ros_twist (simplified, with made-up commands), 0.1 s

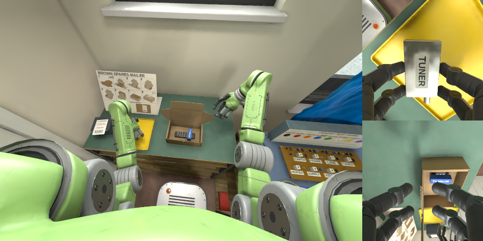R 536 -158 219, 1 44 -90, -100 3 0, 25, tips 18 -21 147, 18 21 146, -18 21 147, -18 -20 147. L 416 323 84, 0 1 -100, 66 75 1, 40, tips 18 27 146, 18 -29 146, -18 -29 146, -18 27 146. Base. Head 6 57. Camera 102 7 775, 54 5 -84, 10 -99 0

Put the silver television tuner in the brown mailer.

right_twist: {linear: {x: 0.003, y: -0.003, z: -0.002}, angular: {x: 0.00, y: 0.00, z: 0.00}}
right_gripper: {position: 0.025}
right_thumb: {thumb_x: 0.000, thumb_y: 0.000, thumb_z: 0.000}
right_index: {index_x: 0.000, index_y: 0.000, index_z: 0.000}
right_middle: {middle_x: 0.000, middle_y: 0.000, middle_z: 0.000}
right_ring: {ring_x: 0.000, ring_y: 0.000, ring_z: 0.000}
left_twist: {linear: {x: 0.107, y: -0.232, z: 0.062}, angular: {x: 0.02, y: 0.03, z: 0.88}}
left_gripper: {position: 0.025}
left_thumb: {thumb_x: 0.000, thumb_y: 0.000, thumb_z: 0.000}
left_index: {index_x: 0.000, index_y: 0.000, index_z: 0.000}
left_middle: {middle_x: 0.000, middle_y: 0.000, middle_z: 0.000}
left_ring: {ring_x: 0.000, ring_y: 0.000, ring_z: 0.000}
cmd_vel: {linear: {x: 0.000, y: 0.000}, angular: {z: 0.00}}
head: {pan: 0.00, tilt: 0.00}
